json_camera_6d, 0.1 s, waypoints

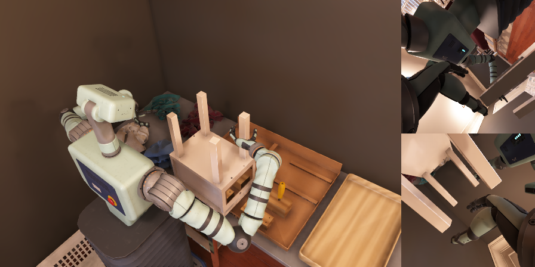R 175 -12 1264, 16 -70 70, -98 -4 18, 71, tips 12 -3 104, 18 81 105, 3 82 105. L -221 -70 1419, 97 11 -23, 24 -68 69, 81, tips 13 10 103, 18 -88 105, 3 -89 106. Base. Camera 1373, -9 -72 -69
{"right": {"position": [0.175, -0.012, 1.264], "rotation": [0.098, 0.717, 0.690, -0.982, -0.041, 0.182], "gripper": 0.071, "thumb": [0.012, -0.003, 0.104], "index": [0.018, 0.081, 0.105], "middle": [0.003, 0.082, 0.105]}, "left": {"position": [-0.221, -0.070, 1.419], "rotation": [0.083, 0.722, 0.687, 0.244, -0.683, 0.688], "gripper": 0.081, "thumb": [0.013, 0.010, 0.103], "index": [0.018, -0.088, 0.105], "middle": [0.003, -0.089, 0.106]}, "base": [0.000, 0.000, 0.000]}

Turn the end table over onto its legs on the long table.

{"right": {"position": [0.178, 0.008, 1.283], "rotation": [0.099, 0.716, 0.691, -0.982, -0.040, 0.182], "gripper": 0.071, "thumb": [0.012, -0.003, 0.104], "index": [0.018, 0.081, 0.105], "middle": [0.003, 0.082, 0.105]}, "left": {"position": [-0.218, -0.050, 1.438], "rotation": [0.083, 0.723, 0.686, 0.237, -0.683, 0.691], "gripper": 0.080, "thumb": [0.012, 0.010, 0.104], "index": [0.018, -0.089, 0.104], "middle": [0.003, -0.090, 0.106]}, "base": [0.000, 0.001, -0.001]}
